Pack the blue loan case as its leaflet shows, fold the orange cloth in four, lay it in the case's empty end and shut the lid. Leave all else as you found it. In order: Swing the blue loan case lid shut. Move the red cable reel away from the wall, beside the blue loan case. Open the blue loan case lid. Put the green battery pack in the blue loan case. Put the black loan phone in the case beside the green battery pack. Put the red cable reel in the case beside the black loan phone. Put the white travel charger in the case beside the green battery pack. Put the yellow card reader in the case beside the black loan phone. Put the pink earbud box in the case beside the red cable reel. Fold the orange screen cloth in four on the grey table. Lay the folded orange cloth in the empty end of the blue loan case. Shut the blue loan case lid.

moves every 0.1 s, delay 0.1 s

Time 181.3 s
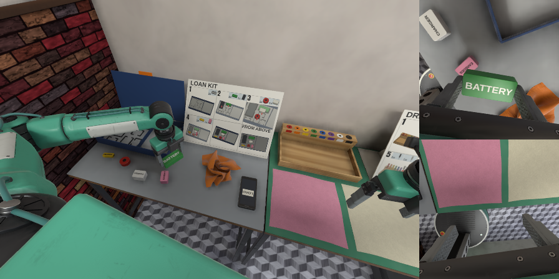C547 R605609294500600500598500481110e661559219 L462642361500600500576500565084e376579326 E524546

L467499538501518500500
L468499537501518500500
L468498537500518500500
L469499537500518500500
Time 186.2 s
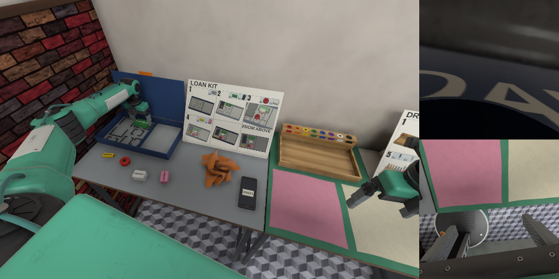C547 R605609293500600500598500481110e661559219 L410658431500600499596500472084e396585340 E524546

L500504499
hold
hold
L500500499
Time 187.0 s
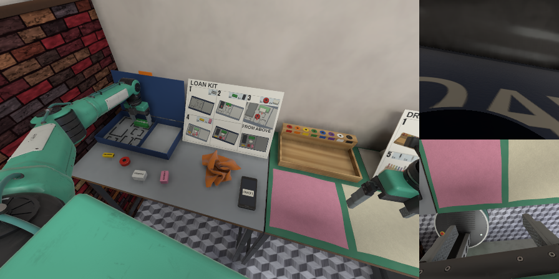C547 R605609293500600500598500481110e661558219 L410658431500600499596500472084e396584341 E524546

L500500498
L500502499
L501503499
hold
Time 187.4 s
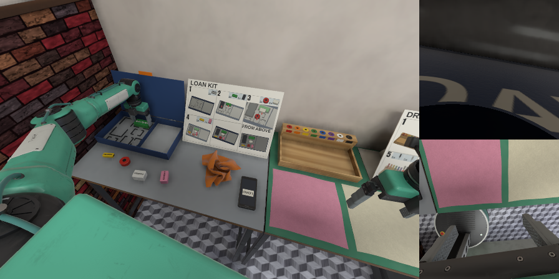C547 R605609293500600500598500481110e661558219 L410659431500600499596500472084e396585341 E524546

hold
hold
L500499498500500500510
L500499499500500500508
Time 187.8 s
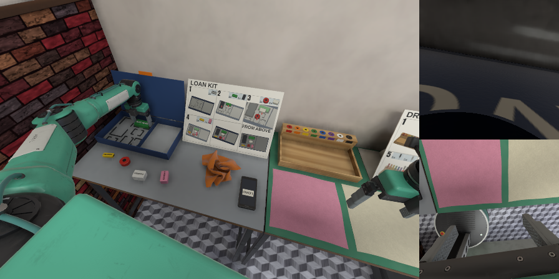C547 R605609293500600500598500481110e661558219 L410660431500600500596500472088e396585341 E524546

hold
hold
L500492498
L500480498
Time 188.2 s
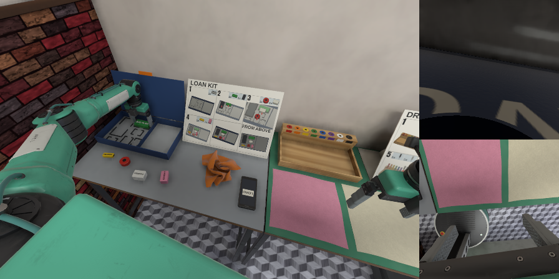C547 R605609293500600500598500481110e661558219 L410660431500600499596500472092e397585341 E524546

L501468497
L504459495
L514464488
L528479476
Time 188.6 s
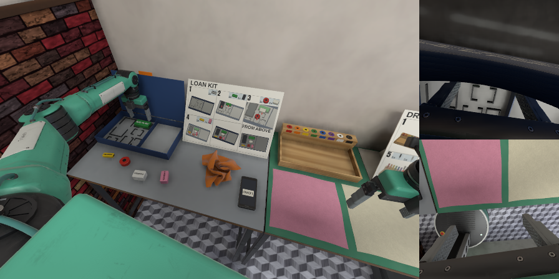C547 R605609293500600500598500481110e661558219 L412646430500600500596500472092e392581340 E524546

L538494467500499500500e484497489
L541499465e488498491
L541499465e492501493
L541500465e496502496
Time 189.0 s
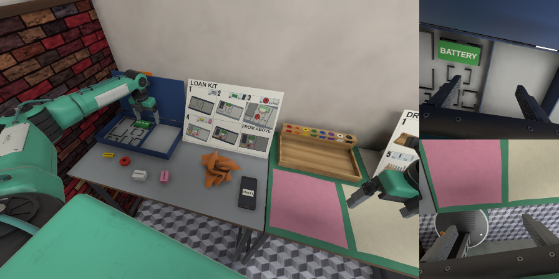C547 R605609294500600500598500481110e661559219 L427643417499600500596501473092e385578335 E524546

L542500465
L542500465500499500500
L541499465
L541499465
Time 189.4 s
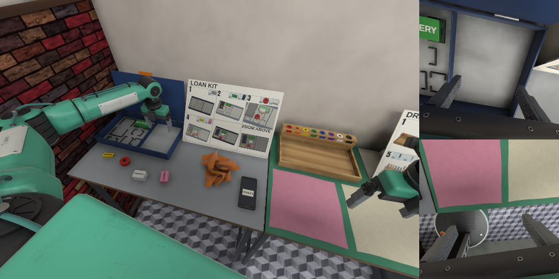C547 R605609294500600500598500481110e661559219 L447644401499600501596501474092e383580333 E524546

L541499465
L541500465499499499500e510505507
L540499465
L540498466
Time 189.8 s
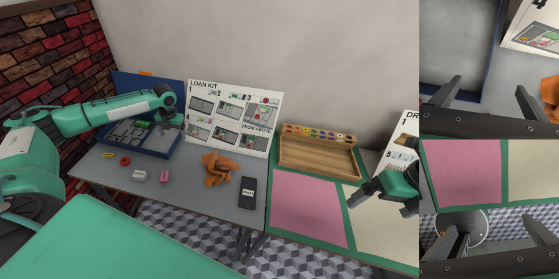C547 R605609294500600500598500481110e661558219 L464643386500600500597500475092e387582335 E524546

L541499465500500500500
L541500465
L540500465500499500500
L540499466
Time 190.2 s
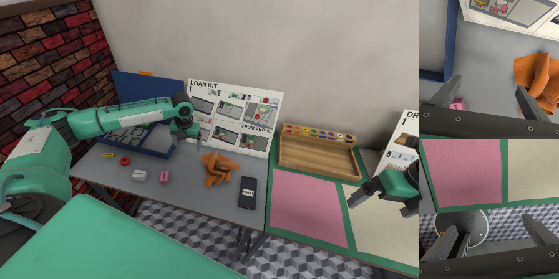C547 R605609294500600500598500481110e660558219 L480643374500600500597500475092e392585338 E524546

L541499466e529510513
L540499466
L540499466500499500500
L540499465
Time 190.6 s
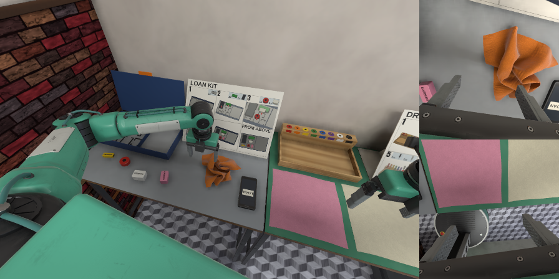C547 R605609294500600500598500481110e660558219 L497643359500600500597500476092e404590343 E524546

L540499466
L539500466
L539500466500499499500
L540500465e544511505
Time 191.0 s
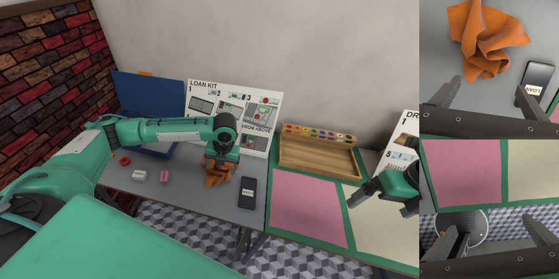C547 R605609294500600500598500481110e660558219 L514644345499600500597501477092e420597347 E524546

L539502466
L536505469
L531508473
L524508479
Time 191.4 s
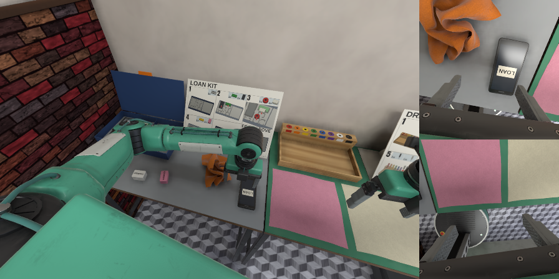C547 R605609294500600500598500481110e660558219 L532646330500600500597500478092e442603348 E524546

L514505487500499500500
L505502494
hold
hold
